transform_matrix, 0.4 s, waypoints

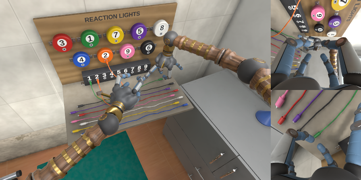R 842 -283 42, 0 0 -100, 100 5 0, 20, tips 0 -19 163, 144 0 159, 0 20 163, -146 0 157. L 695 -13 214, 77 -61 -17, 52 47 71, 55, tips 0 37 179, 37 0 179, 0 -37 179, -37 0 179. Base. Camera 169 184 821, 60 -24 -77, -33 -94 4
right matrix: -0.051 0.999 -0.001 0.842 0.999 0.051 -0.002 -0.283 -0.002 -0.001 -1.000 0.042; gripper: 0.020; thumb: 0.000 -0.019 0.163; index: 0.144 0.000 0.159; middle: 0.000 0.020 0.163; ring: -0.146 0.000 0.157
left matrix: 0.356 0.523 0.775 0.695 0.642 0.465 -0.609 -0.013 -0.679 0.714 -0.171 0.214; gripper: 0.055; thumb: 0.000 0.037 0.179; index: 0.037 0.000 0.179; middle: 0.000 -0.037 0.179; ring: -0.037 0.000 0.179
base: 0.000 0.000 0.000

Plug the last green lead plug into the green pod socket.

right matrix: -0.043 0.999 -0.001 0.842 0.999 0.043 -0.001 -0.282 -0.001 -0.001 -1.000 0.038; thumb: 0.000 -0.019 0.162; index: 0.146 0.000 0.157; middle: 0.000 0.019 0.163; ring: -0.145 0.000 0.158
left matrix: 0.466 0.723 0.509 0.650 0.585 0.179 -0.791 -0.047 -0.663 0.667 -0.340 0.238; thumb: 0.000 0.038 0.178; index: 0.037 0.000 0.178
